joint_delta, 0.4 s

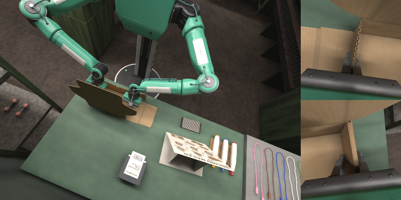R joints 85 26 -116 106 -123 74 -94, 564 -120 38, 32 -18 -93, 4 -98 20, 31. L joints 76 35 -107 109 47 -68 86, 559 129 18, 36 0 -93, -1 -100 0, 2. Torso joints 652. Base. Camera 866 256 864, -46 -3 -89, -35 92 15

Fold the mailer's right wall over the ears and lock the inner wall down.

R497490497488503505497486 L492500497485507515489498 T499 B500500499
